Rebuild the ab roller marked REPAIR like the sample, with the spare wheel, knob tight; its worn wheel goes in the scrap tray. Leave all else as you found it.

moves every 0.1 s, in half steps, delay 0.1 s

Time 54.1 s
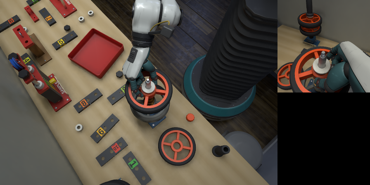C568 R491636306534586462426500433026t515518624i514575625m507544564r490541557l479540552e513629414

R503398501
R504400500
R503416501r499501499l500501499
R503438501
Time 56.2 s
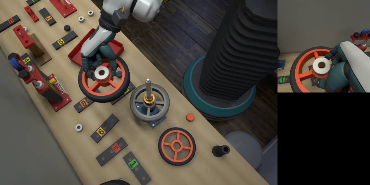C568 R458627314508586450401500484026t514518624i514575625m507545563r490543556l478542551e511625409

R502586558500524500500
R505588559500524500500
R508590560500522500500
R509590559500522500500
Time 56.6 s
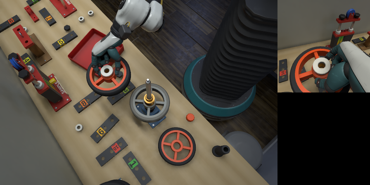C568 R457644325500586449400500500026t514518624i514575625m507545563r490543556l478542551e510621424

R516590558500524500500
R521590555500524500500
R531588552500524500500
R539586550500524500500
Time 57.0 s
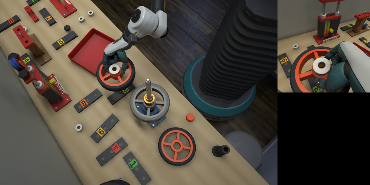C568 R460667338490586450402500519026t514518624i514575625m507545563r490543556l478542551e516627436

R554582544500524500500
R567578539502526499500
R576562527500522500500
R579548516500520500500
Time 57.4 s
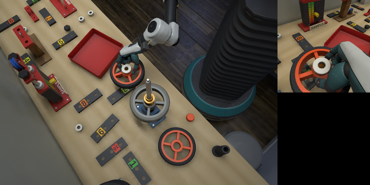C568 R470683347482586452406500535026t514518624i514575625m507545563r490543556l478542551e528641438

R576538510500516500500
R570532507500514500500
R563530507500514500500
R557530505500514500500
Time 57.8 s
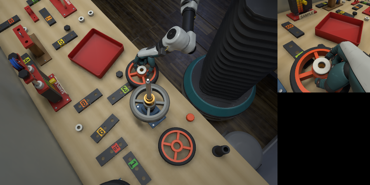C568 R485693350476586454411500546026t514518624i514575625m507545563r490543556l478542551e547656435

R539530504
R514530501
R503526501
R502518499
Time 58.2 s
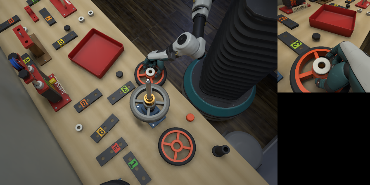C568 R493701351473586456415500552026t514518624i514575625m507545563r490543556l478542551e559662432

R502508499
hold
hold
R502500499t501515497i503485497
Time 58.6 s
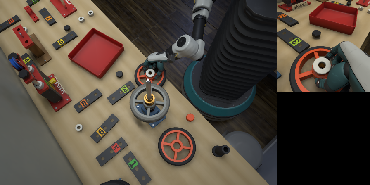C568 R493703350473586456414500552026t514518624i514575625m507545563r490543556l478542551e560662432

Rt499500500i499500500
Rt500498500i500502500
R502500499t499496500i499504500
Rt500492500i500507500m500499503r500499502l500499501
Ri501507500m500499507r500497503l501498505
Rt501497500i501503500m500498507r500498506l500499504
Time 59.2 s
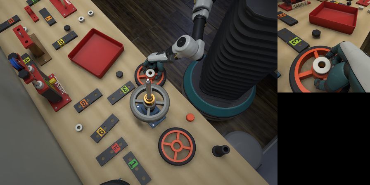C568 R493704351473586456414500552033t514514624i514580625m507545563r490543556l478541551e560662432

Ri501499500m500499507r500499504l501498504
R502486499m500500505r500500503l501499504
R502468499r500500502l501499504
R498446492500494500500t500501500r500500502
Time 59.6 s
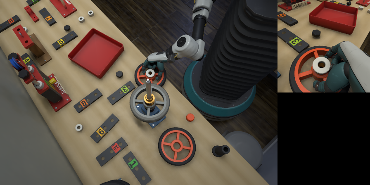C568 R493703351473586456414500552037t515511624i515583625m507543572r490540562l479539556e560662432

R496428480500484500500m500500501r500500502
R492416468500474500500r500500502l500500501
R490410460500468500500r500500502
R489408456500464500500r500500502
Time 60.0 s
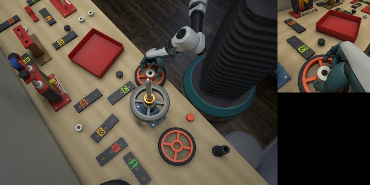C568 R492689347478586453409500542036t515511624i515582625m507543574r490540564l479539559e552658434

R489410451500462500500
R489414447500462500500
R488422445500464500500
R490434437500464500500
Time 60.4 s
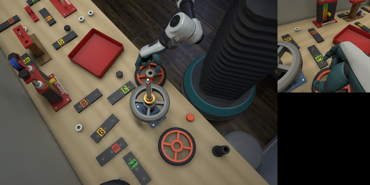C568 R490671337492586449401500516036t515511624i515582625m507543574r490540566l479539559e534647435

R495454428500464500500
R501478419500462500500
R509502413500464500500
R513516415501468502500
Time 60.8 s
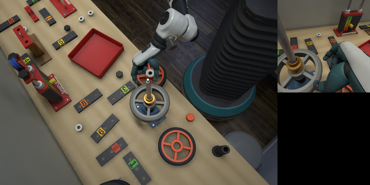C568 R489661320508586449401501486036t515511624i515582625m507543574r490540566l479539559e529647421

R516520425498470501500
R512520450498480501500
R506522478
R503518496
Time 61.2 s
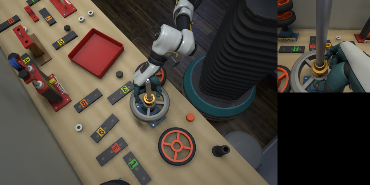C568 R491666307516586451405500469036t515511624i515582625m507543574r490540566l479539559e535652410

hold
hold
hold
Rt500505500i500495500
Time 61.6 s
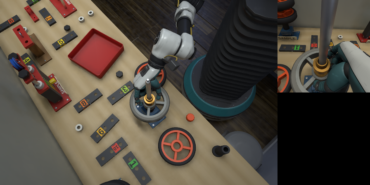C568 R491668306516586451405500468036t515511624i515582625m507543574r490540566l479539559e536653409

hold
Ri500495500
Rt500504500i500495500
Rt500504500i500495500
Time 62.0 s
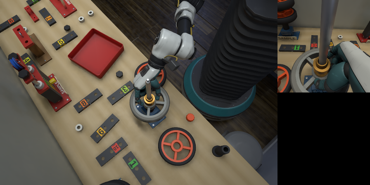C568 R491668306516586451405500468029t515516624i515577625m507543574r490540566l479539559e536653409

Ri500495500
Rt500499500i500499500
Rt501507499i501491498m500500499r500500499l500501499
Rt501516497i502483496m500500497r500500497l501500497
Rt502522496i503478495
Rt501514497i502486497m500500497r500500497l501501497
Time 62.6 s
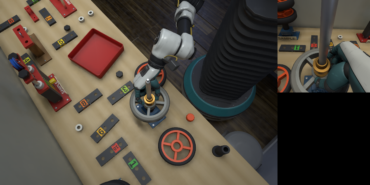C568 R491668306516586451405500468020t516521624i515570624m507543572r490540564l479539558e536653409

Rt500511498i501488498m500500497r500500497l500500497
Rt500512498i501486497m500500497
R503500501t500514497i501485496m500500497r500500497l500500498
R503498501t500516497i502483496m500500497
